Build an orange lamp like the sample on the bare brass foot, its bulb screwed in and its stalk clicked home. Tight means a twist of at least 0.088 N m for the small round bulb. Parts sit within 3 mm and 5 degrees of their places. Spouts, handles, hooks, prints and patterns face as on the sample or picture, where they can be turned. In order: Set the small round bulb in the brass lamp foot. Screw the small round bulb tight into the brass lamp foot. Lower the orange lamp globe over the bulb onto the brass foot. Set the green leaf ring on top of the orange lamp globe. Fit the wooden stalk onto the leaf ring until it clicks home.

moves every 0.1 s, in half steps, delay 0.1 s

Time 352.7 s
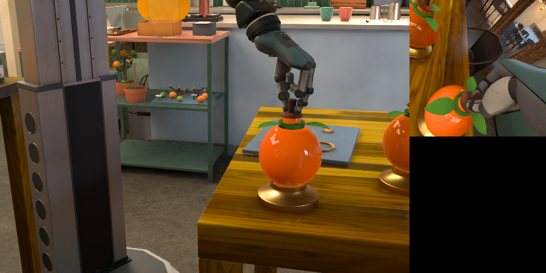C517 R537549471500600500568499427002t515535624i516558625m506545563e483422524

R498494500
R500492500
hold
hold
hold
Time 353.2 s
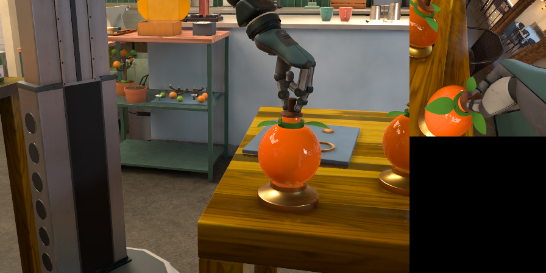C517 R537549472500600500568500427002t515535624i516559625m506545563e483421525

R500500500
R498504500t501513496i502488496
R498504500t500504499i500496499
Rt500499500i500501500
Rt500497500i500503500
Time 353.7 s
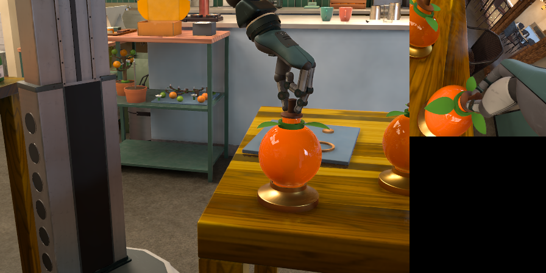C517 R537549471500600500568500427003t515534625i516559626m506545563e483422524

Rt500495500i499505500
Rt500488500i499512500m500498503
Rt500491500i499509500m500498505
Rm500499507
Ri500501500m500500506
